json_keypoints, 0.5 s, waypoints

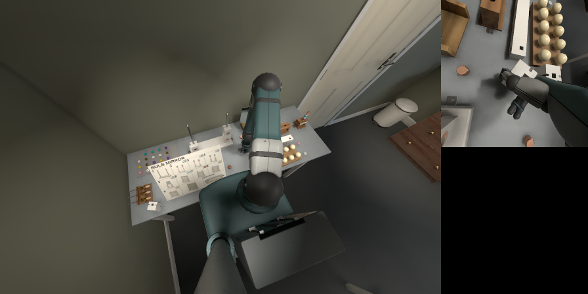R 419 -125 76, 34 49 -80, -45 -66 -60, 0, tips 79 73 75, 20 39 112, 5 40 110. Base. Head -18 62. Camera 1 153 1028, 45 -14 -88, -31 -95 0
{"arm": {"points": [377.6, -184.2, 171.4, 423.3, -118.2, 81.7, 414.3, -131.4, 69.6], "thumb": [79.1, 72.8, 75.0], "index": [20.0, 39.5, 112.3], "middle": [5.1, 39.6, 109.7]}, "base": [0.0, 0.0, 0.000], "head": [-0.312, 1.082]}

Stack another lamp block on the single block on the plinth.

{"arm": {"points": [377.4, -184.3, 191.1, 423.0, -117.9, 101.6, 413.8, -131.4, 89.2], "thumb": [53.9, 85.0, 71.5], "index": [20.1, 37.9, 111.7], "middle": [5.0, 39.5, 109.7]}}
